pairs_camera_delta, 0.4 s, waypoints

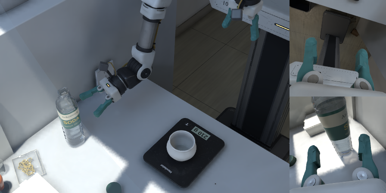R -167 25 1146, -78 60 -19, -58 -58 56, 72. L 253 -178 987, 2 69 72, -75 -47 47, 72. Camera 1770, -2 -69 -72

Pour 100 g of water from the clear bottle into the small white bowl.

R: position x=-42 y=+28 z=-14 rotation rx=+0.1 ry=-0.4 rz=-0.6 | L: position x=+0 y=+0 z=+0
